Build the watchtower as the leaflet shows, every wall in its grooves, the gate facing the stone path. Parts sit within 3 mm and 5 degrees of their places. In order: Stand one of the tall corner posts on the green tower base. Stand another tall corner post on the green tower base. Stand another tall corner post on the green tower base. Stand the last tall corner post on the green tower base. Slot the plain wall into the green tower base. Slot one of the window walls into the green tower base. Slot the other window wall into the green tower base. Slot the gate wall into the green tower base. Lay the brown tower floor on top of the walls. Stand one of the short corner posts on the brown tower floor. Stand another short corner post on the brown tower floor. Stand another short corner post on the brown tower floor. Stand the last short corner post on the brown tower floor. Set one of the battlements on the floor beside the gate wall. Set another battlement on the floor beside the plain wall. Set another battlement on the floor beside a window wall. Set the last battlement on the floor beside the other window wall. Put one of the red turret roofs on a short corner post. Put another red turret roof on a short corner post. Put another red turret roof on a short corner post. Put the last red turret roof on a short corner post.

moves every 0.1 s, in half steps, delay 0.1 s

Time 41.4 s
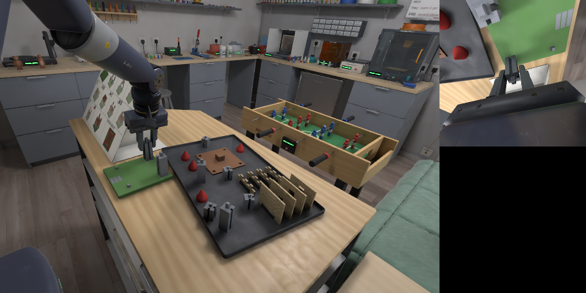C530 R448594406486598515422498438034e439487331

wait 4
R502498496
hold
hold
hold
R500476498
R506452496
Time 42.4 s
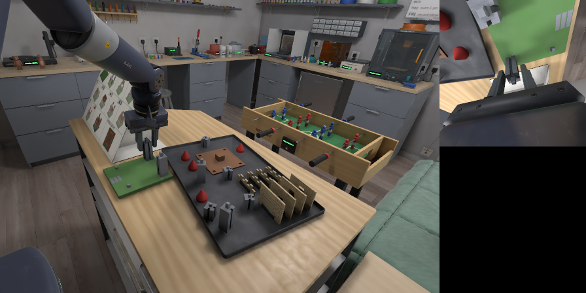C530 R448594406486598515422498438035e439487330

R529438484498508496500
R556442472496520494500
R573456462494528494500
R581476458490532495500
R583488458490534495500
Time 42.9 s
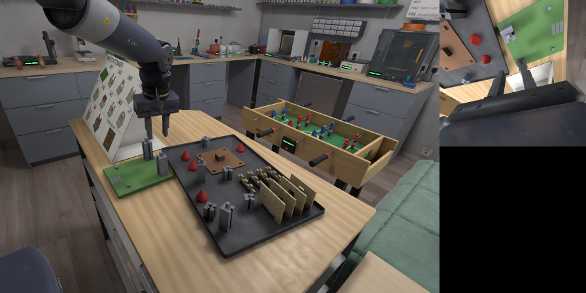C530 R460580400492599513413499451035e441482323

R579492460490534495500
R579494460488534497500
R581498458488536497500
R581506456490534497500
R575514458490528497500
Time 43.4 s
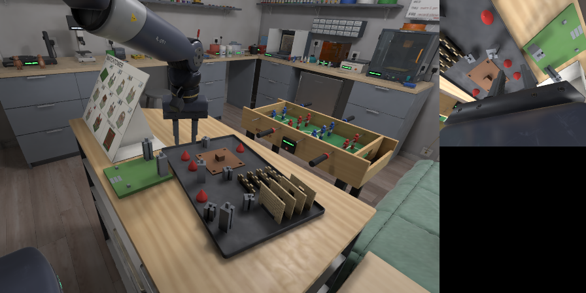C530 R482579389498600504402499482035e448482320

R552524470492520499500
R529530484496512498500
R512520493
hold
hold
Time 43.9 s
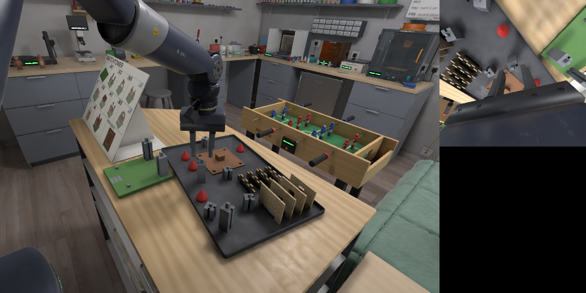C530 R493585384499600500400499495035e454485322

hold
R500512496
R500528496
R500540498
R500544498
R500538498
